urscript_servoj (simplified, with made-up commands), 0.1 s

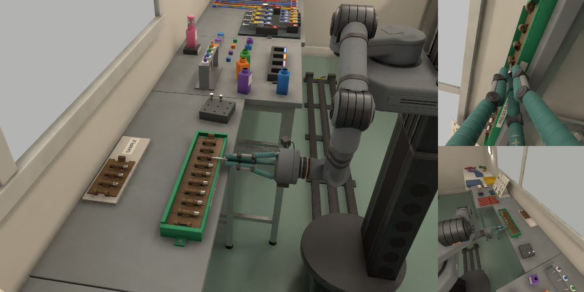R joints -23 -66 106 95 -128 111 15, 505 277 31, 100 1 0, 1 -87 -49, 10. Torso joints 847. Base. Camera 380 1144 721, 14 -79 -59, -98 -18 0
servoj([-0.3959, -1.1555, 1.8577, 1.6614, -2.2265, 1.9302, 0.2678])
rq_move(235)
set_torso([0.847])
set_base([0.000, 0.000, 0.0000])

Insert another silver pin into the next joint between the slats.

servoj([-0.3808, -1.1463, 1.8565, 1.6538, -2.2564, 1.9432, 0.2522])
rq_move(255)
